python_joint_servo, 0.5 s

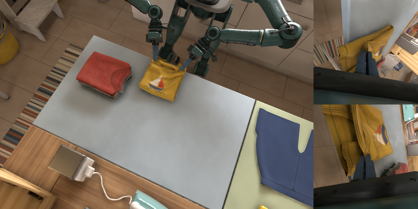R joints 87 45 -102 124 -152 55 2, 502 -75 45, 72 35 -60, 64 0 77, 3. L joints 91 43 -107 124 -153 55 7, 497 67 44, 71 -36 -60, 65 0 76, 4. Torso joints 331. Base. Camera 1072 168 978, -35 -13 -93, -42 91 2
right.servo_j([1.513, 0.784, -1.782, 2.164, -2.656, 0.968, 0.040])
right.gripper.move(0.003)
left.servo_j([1.591, 0.749, -1.870, 2.169, -2.665, 0.951, 0.126])
left.gripper.move(0.004)
torso.move(0.331)
base.move(0.000, 0.000, 0.000)

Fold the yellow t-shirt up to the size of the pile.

right.servo_j([1.565, 0.790, -1.786, 2.180, -2.609, 0.974, 0.036])
right.gripper.move(0.000)
left.servo_j([1.626, 0.753, -1.858, 2.182, -2.617, 0.961, 0.109])
left.gripper.move(0.001)
torso.move(0.317)
